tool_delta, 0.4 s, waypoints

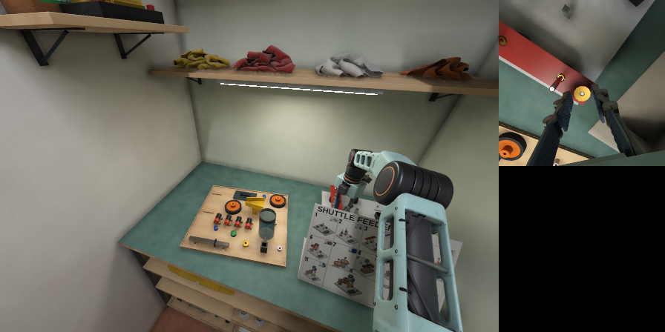R 413 640 579, 0 100 0, 51 0 -86, 37. Base. Camera 756, 0 56 83, 100 0 0

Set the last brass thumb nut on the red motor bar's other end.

R477485429500500500500 B500500500
